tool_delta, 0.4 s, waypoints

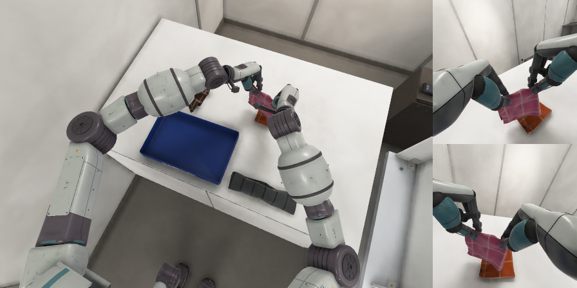R 205 857 510, -15 91 39, 64 -21 74, 0, tips 22 47 155, 25 66 155, 9 56 79. L 135 858 573, 41 91 -10, -65 21 -73, 0, tips 23 -44 154, 25 -64 155, 9 -56 78. Base. Camera 1847, -4 93 36, 100 4 0

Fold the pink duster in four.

R551534534497505487500t502526490i505475490m500500500 L441476488511497492501t500486496i502513496m500500500 B500500500
